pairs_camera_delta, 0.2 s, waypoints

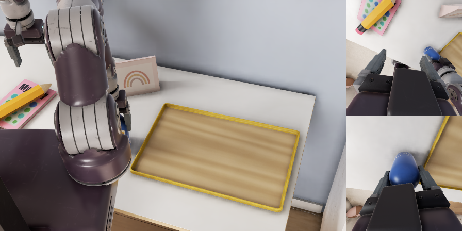R -173 31 1326, 6 70 71, 100 -7 -2, 75. L -383 -154 1260, 7 69 72, 100 -2 -8, 94. Base. Camera 1053, -7 -69 -72

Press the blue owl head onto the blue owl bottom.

R: position x=+0 y=-2 z=-2 rotation rx=+0.0 ry=+0.1 rz=+0.1 grip=-10 | L: position x=+0 y=+0 z=-1
